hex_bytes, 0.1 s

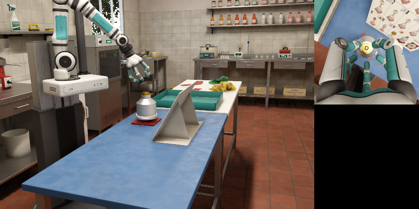R -93 256 1754, 45 89 9, -58 37 -73, 54, tips 0 -35 146, 33 -11 147, 21 28 146, -20 29 146, -33 -11 147. Base. Camera 543, 0 24 97, 100 2 0

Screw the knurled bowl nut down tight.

7F98037E381880B806A82800800800800800800800800800800800800800800800800800800
